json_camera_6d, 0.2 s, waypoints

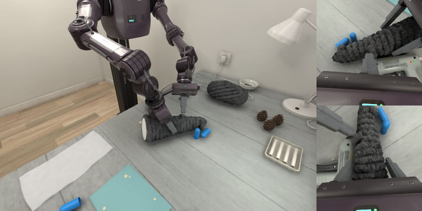R 48 72 596, 43 65 63, 28 56 -78, 80. L 113 22 640, -5 99 -11, -100 -4 8, 0. Camera 473, -1 -81 -58
{"right": {"position": [0.048, 0.072, 0.596], "rotation": [0.860, -0.508, -0.054, 0.283, 0.561, -0.778], "gripper": 0.080}, "left": {"position": [0.113, 0.022, 0.640], "rotation": [-0.074, -0.112, -0.991, -0.996, -0.042, 0.079], "gripper": 0.000}}

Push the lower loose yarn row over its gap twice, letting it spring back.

{"right": {"position": [0.048, 0.074, 0.597], "rotation": [0.860, -0.508, -0.053, 0.283, 0.560, -0.779], "gripper": 0.076}, "left": {"position": [0.114, 0.023, 0.641], "rotation": [-0.073, -0.110, -0.991, -0.996, -0.042, 0.078], "gripper": 0.000}}
